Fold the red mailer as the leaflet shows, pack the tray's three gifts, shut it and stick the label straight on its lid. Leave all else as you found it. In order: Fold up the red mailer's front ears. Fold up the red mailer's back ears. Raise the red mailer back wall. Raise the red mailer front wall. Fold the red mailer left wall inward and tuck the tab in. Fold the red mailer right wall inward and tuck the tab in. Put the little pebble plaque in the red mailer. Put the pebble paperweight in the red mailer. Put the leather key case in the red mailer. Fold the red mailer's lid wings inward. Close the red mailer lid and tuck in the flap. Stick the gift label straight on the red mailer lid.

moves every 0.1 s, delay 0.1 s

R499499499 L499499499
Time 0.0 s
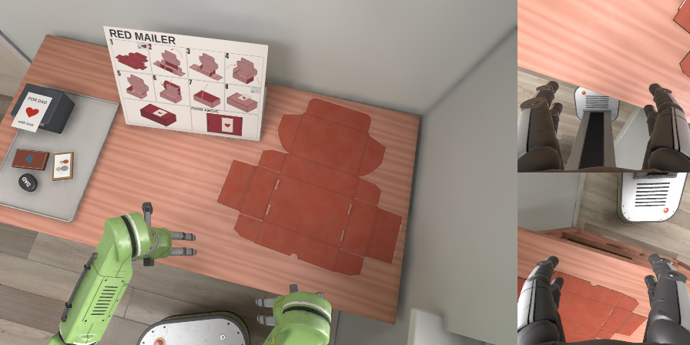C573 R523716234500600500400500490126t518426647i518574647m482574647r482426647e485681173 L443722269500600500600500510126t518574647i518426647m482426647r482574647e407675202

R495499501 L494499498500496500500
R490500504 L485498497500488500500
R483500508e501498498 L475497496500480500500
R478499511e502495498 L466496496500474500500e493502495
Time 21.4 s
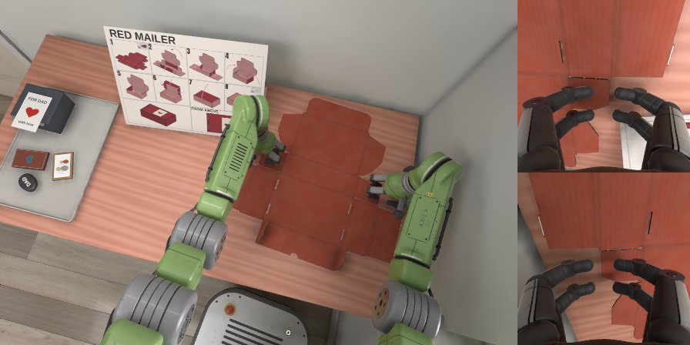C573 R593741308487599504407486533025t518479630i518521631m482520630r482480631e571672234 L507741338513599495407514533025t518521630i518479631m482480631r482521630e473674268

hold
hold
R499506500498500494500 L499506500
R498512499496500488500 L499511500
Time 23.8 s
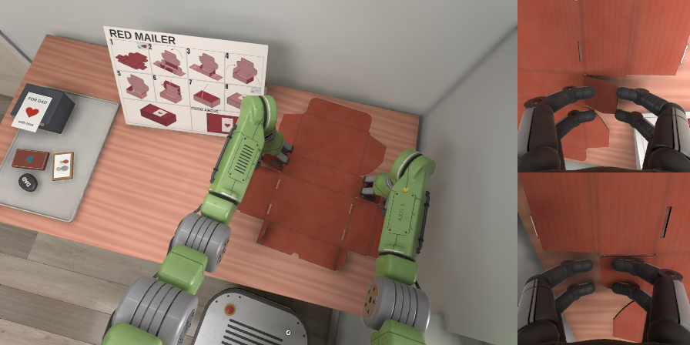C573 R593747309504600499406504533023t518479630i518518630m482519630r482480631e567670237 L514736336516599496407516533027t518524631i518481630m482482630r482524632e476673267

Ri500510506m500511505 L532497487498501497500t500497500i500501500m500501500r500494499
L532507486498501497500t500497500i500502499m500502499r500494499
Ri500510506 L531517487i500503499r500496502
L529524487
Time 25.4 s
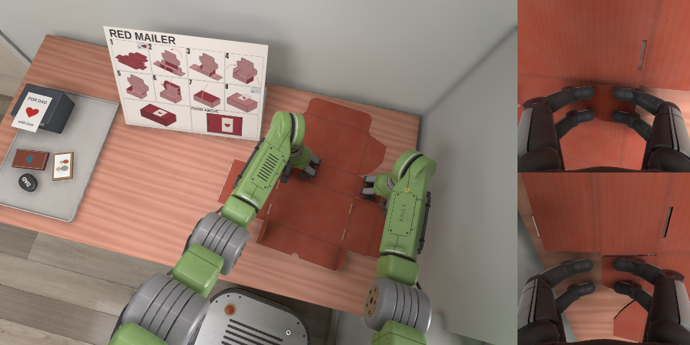C573 R594747309504600500406504533025t518479630i518520630m482521631r482480631e567670237 L533745329521597493408523533021t518517628i518480630m482480630r482519628e484670267

Ri500510506m500506504 Lt500505504r500505505
Lt500506504r500506505
Lt500506505
R499509498500500504500 Lt500507505r500507505
R501507498502500508500 Lt500508506r500508506
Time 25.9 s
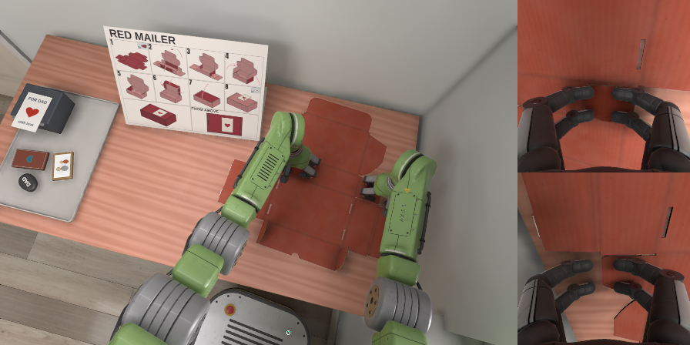C573 R594747309503600500406503533025t518479630i518520631m482521631r482480631e567670238 L533745329521598493408522533021t518517628i518480630m482480630r482518629e484669267

R501505498503500511500 Lr500508506
R499504499503500511500m500504503 Lt500508506r500509506
R495504501502500507500 Lt500509506
R492504501501500503500i500507503m500501501 Lr500509506
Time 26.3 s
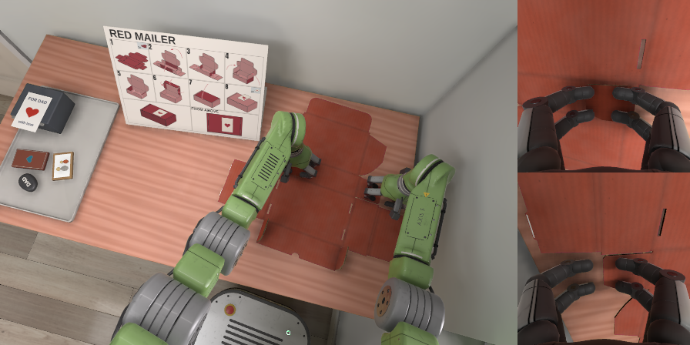C573 R594747309488599504406487533029t518479630i518524633m482524633r482480631e572669237 L533745329521598493408522533023t518519629i518480630m482480630r482519630e484669267

R491503502i500505502
R491503502i500504501m500499500 Lt500509505
R492503501i500502501m500498499 Lr500509505
R494503501i500501500 Lt500509505r500510505
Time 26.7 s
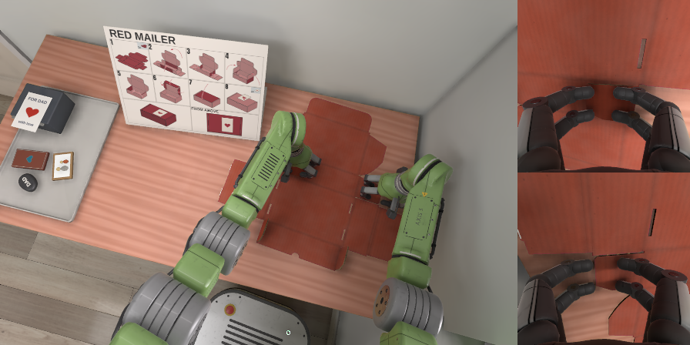C573 R591747310487599505407486533030t518479630i518526633m482524633r482480631e571669237 L533745329521598493408522533023t518519630i518480630m482480630r482519630e484670267

Ri500500499m500498498
R497501500i500499500 Lt500509506
R497497500
R497492501500500501500i500497498m500499499 Lr500510506
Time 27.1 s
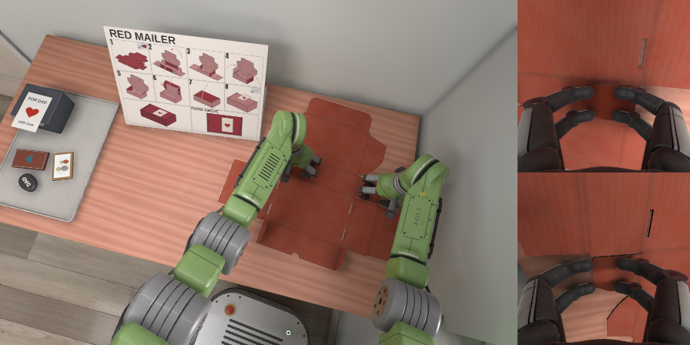C573 R590747310487599505407486533030t518479630i518525633m482521631r482479631e570670237 L534745329521598493408522533024t519520630i518480630m482480630r482520630e485669267

R495486502t500501500i500496498
R493481502500500502500t500502500
R488479504500500502500 Lr500509505
R482478507501500502500t500503499
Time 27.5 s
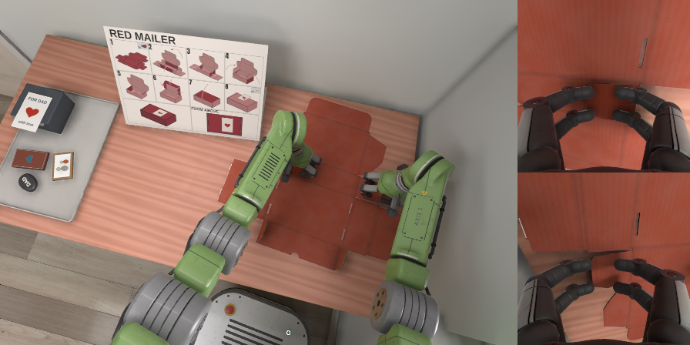C573 R589740310485599505407484533027t518478631i518521631m482521631r482478631e570671236 L534745330521598493408522533025t519521631i518480630m482480630r482521631e485669267

R476481508501500503500t500504499r500503499
R471486510r500501500 L497511497499500499500
R468496511500500504500t500507499 L497511497
R467506511500500504500 Lt500506504r500507503
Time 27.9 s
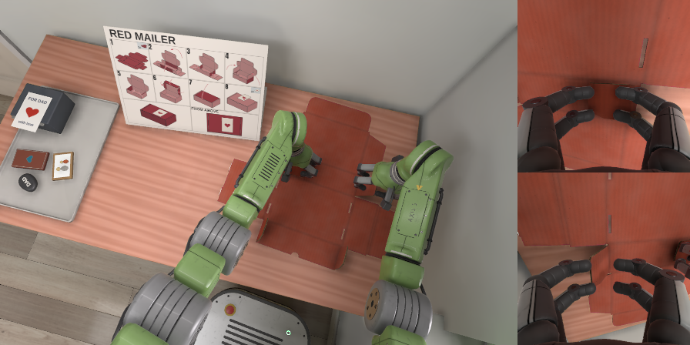C573 R580731313483598507407482532026t518478629i518521631m482521631r482482629e567671236 L534744330521598494408521533026t519522631i518480630m482480630r482522632e485669267

R467517511r500496503 Lr500506503
R468524509t500498505r500493506
R472523509t500496505 Lt500506504
R478513509t500497503r500498501 Lr500507504
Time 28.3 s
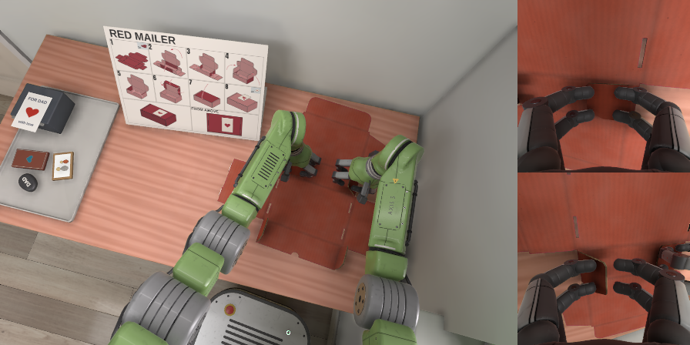C573 R566737318481598506408480532022t518483630i518521631m482521631r482480631e562670239 L533745330521598493408522533025t519521630i518480630m482480630r482521631e485669267

R486513504r500501499
R494516501t500498500
R500515500
R503511500
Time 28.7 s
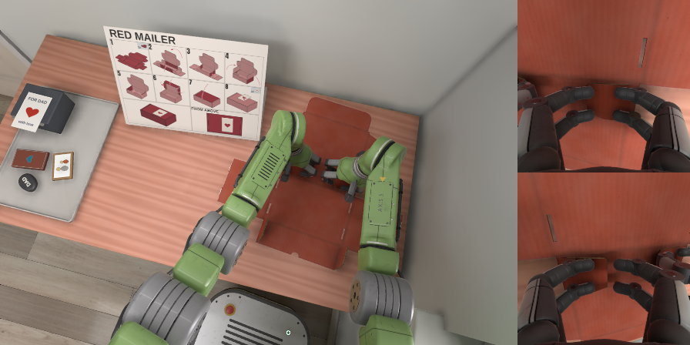C573 R562743319480598506408479532024t518480632i518521631m482521631r482480631e559669241 L533745330521598494408522533025t519521630i518480630m482480630r482521631e484669267

R502506499
Rt500498500
Rr500499500 Lr500506504
hold
R500500500 L497508497t499506505
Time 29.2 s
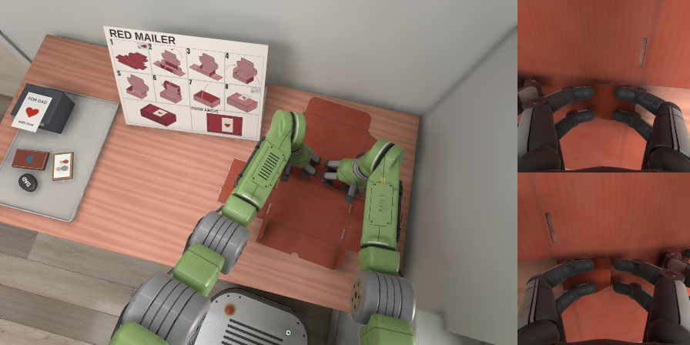C573 R562744319480598507408479532025t518480630i518521631m482521631r482480630e560668241 L533745330521598494408522533025t519521630i518480630m482480630r482521631e484669267

R500493500t500498501r500499501 L497497497
R500485500 L497484496499501500500
R504482498500500499500 L496470491501500503500
R510483494499500497500t500501500 L495464483503500506500t501500500r500496498
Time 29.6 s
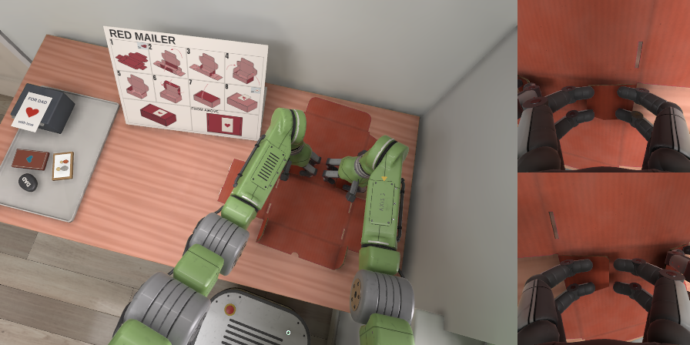C573 R563741320480598507408479532026t518478631i518521631m482521631r482479631e560669240 L533741329520598493408521533030t518526635i518480630m482480630r482526634e484671266

R515487490499500495500 L500479464503500508500t501495496r500495496
R518491489498500494500 L507499449503500509500r500495497
R518494489497500493500 L512513443503500509500t500496497r500497498
R517495490497500491500 L513518446502500508500r500498499
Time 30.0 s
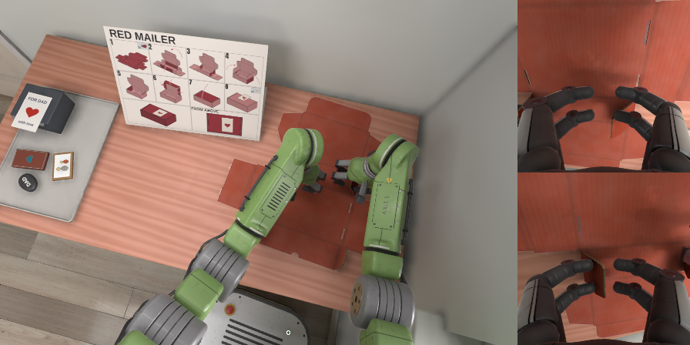C573 R570736317488599505406487533025t518479631i518521631m482521631r482479631e560671238 L534735313508600498406508534026t519522632i518480630m482479630r482522631e484681254

R516497491497500491500 L510521458501500506500t500499499
R513497492497500493500 L506520473501500504500
R508498495498500496500 L502518487
R502499497499500498500 L500516495
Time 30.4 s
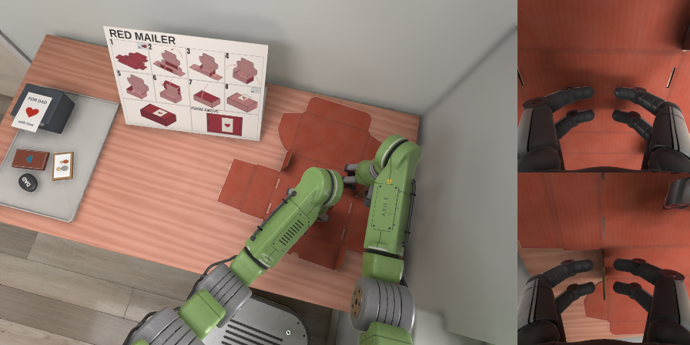C573 R577735313499600501406499533025t518479631i518521631m482521631r482479631e560672237 L538743298500600501406500534025t519520630i518480630m482479630r482520630e484687242

L499513499
L499510500
R499500499 L498508499m500500501
L498508499i500499501
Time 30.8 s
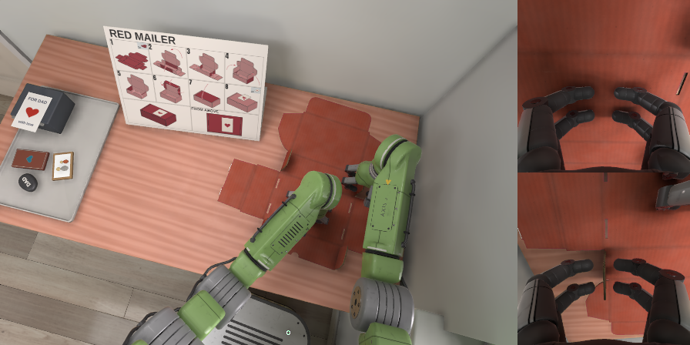C573 R577734313500600500406500533025t518479631i518521631m482521631r482479631e560672237 L538747298500600501406500533024t519520629i518480629m482480630r482520630e484687241

Lt500500502i500499502r500501502
hold
Li500499503m500499502
Lt500500503
Lm500499502r500501502
R500500501 Li500498503r500501502
Lm500499502
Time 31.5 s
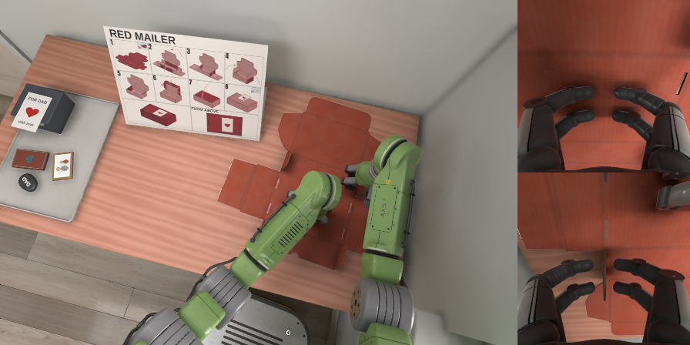C573 R577734313500600500406500533025t518479631i518521631m482521631r482479631e560671237 L538747298501600501406500534024t519520630i518480630m482480630r482520630e484687242

hold
hold
Rm500494502r500506502 Li500497503
Rm500492499r500508499 Lm500498502
Rm500492499r500509499 Lt499501503
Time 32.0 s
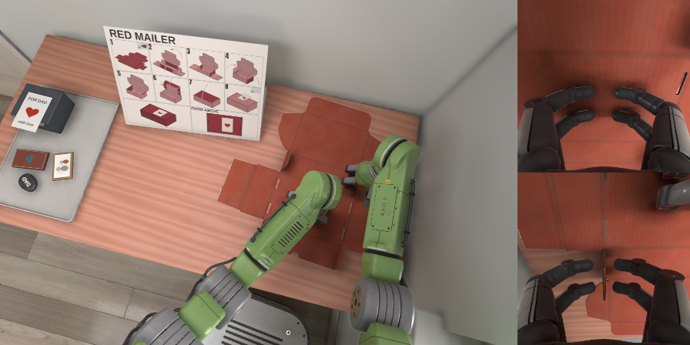C573 R577734313500600500406500533025t518479631i518521631m482518632r482482632e560671238 L538747298501600501406500534024t519520630i518480630m482480630r482520630e484687242

Rm500491497r500509497 Lr500502502
Rm500491498r500509497
Rm500492498r500509497 Li500496503
Rm500492497r500508497
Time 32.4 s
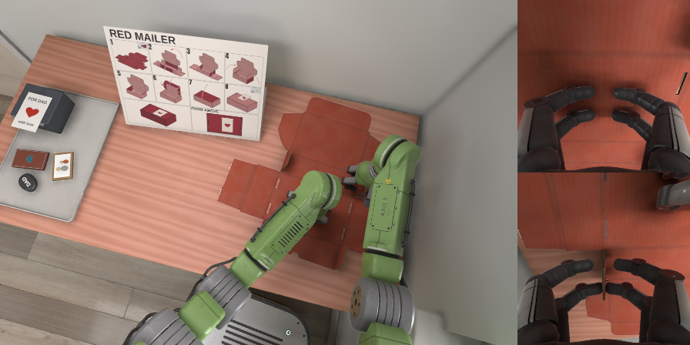C573 R577734313500600500406500533025t518480631i518521631m482508629r482492629e560671238 L538747298501600501406500534023t518520630i518480630m482480631r482520630e484687242

Rm500491496r500509496 Lt500502503
Lm500497502
hold
Li500495503
Lt501502503
R500500499 Lt501503503
R498497493
R495494487500499500500 L498509498m500497502
R493494483 Li500495503
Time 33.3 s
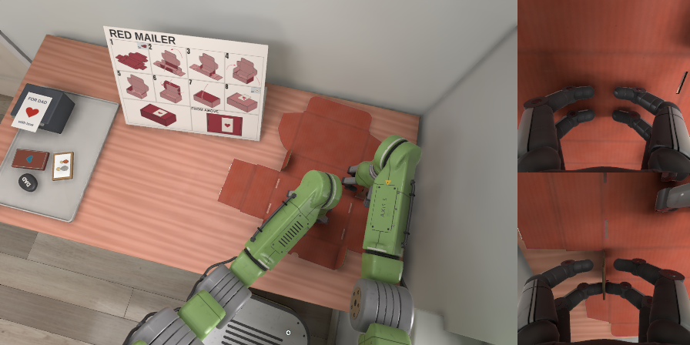C573 R577734312500600501406500533025t518480631i518521631m482508630r482493630e560672236 L538747298501600501406500534023t519520630i518480630m482480631r482520630e484687242

R493496482 Lt500503503
R493498481 Lr500503502
R493500481 Lm500496502
R493502481 Li500494503
